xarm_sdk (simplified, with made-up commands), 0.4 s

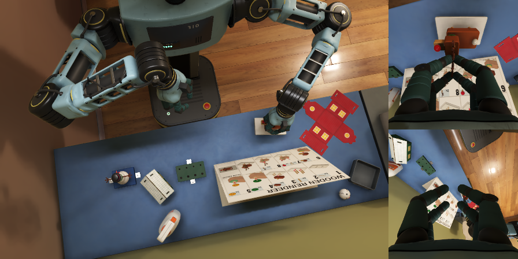R 328 -37 1117, 12 23 -97, -87 50 1, 15, tips 18 -15 131, 19 16 131, -19 16 131, -19 -15 131. L 429 289 866, 23 -4 -97, 19 98 1, 0, tips 19 7 130, 19 -8 131, -19 -6 130, -19 5 130. Base. Camera 557 -49 1869, -18 4 -98, 19 98 0
right.set_servo_cartesian([327.6, -37.2, 1116.7, 179.3, 14.8, -120.3])
right.set_gripper_position(115)
right.move_thumb(18.4, -15.4, 130.9)
right.move_index(18.6, 15.8, 130.7)
right.move_middle(-18.6, 15.5, 131.2)
right.move_ring(-18.6, -15.4, 131.0)
left.set_servo_cartesian([428.5, 289.4, 866.4, 179.7, 13.4, 169.0])
left.set_gripper_position(0)
left.move_thumb(18.6, 6.8, 129.7)
left.move_index(18.6, -7.5, 130.7)
left.move_middle(-18.6, -5.6, 130.2)
left.move_ring(-18.6, 5.5, 130.2)
base.move(0.0, 0.0, 0.0)

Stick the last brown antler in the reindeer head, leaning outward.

right.set_servo_cartesian([327.7, -37.0, 1116.7, 179.3, 14.8, -120.3])
right.move_thumb(18.3, -15.1, 130.9)
right.move_index(18.6, 15.4, 130.9)
right.move_middle(-18.6, 14.9, 130.7)
right.move_ring(-18.6, -15.0, 131.0)
left.set_servo_cartesian([428.3, 289.2, 869.8, 179.7, 13.4, 169.0])
left.set_gripper_position(135)
left.move_thumb(18.6, 17.7, 130.8)
left.move_index(18.6, -18.5, 131.0)
left.move_middle(-18.6, -14.2, 130.5)
left.move_ring(-18.6, 15.3, 131.4)
